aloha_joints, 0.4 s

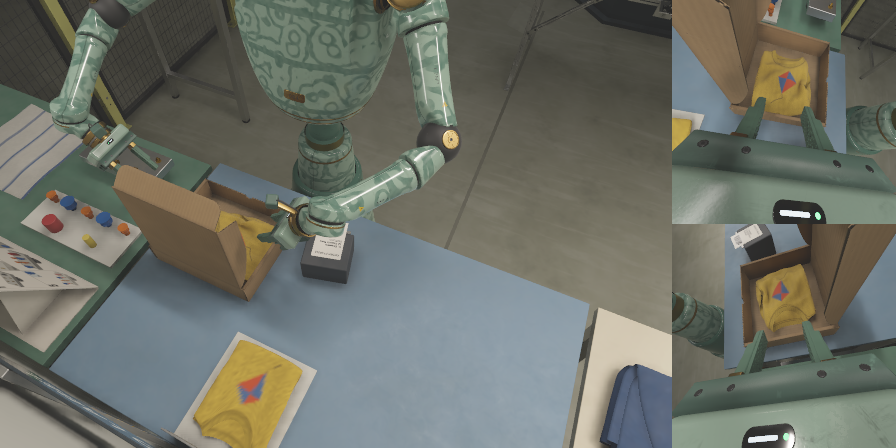R joints 51 54 -69 73 145 -76 -71, 456 -269 208, 0 75 -66, 100 -1 -2, 50. L joints 40 33 -49 81 114 -79 -45, 464 100 208, -2 -74 -67, -100 1 1, 50. Torso joints 516. Base. Camera 900 502 1060, -49 -26 -83, -43 90 -3
[0.690, 0.570, -0.852, 1.416, 1.983, -1.372, -0.786, 0.46, 0.884, 0.945, -1.212, 1.272, 2.534, -1.324, -1.244, 0.46, 0.516, 0.000, 0.000, 0.000]

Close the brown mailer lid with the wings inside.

[0.801, 0.504, -0.850, 1.260, 2.043, -1.454, -0.802, 0.46, 0.977, 0.848, -1.200, 1.096, 2.569, -1.455, -1.202, 0.46, 0.516, 0.000, 0.000, 0.000]
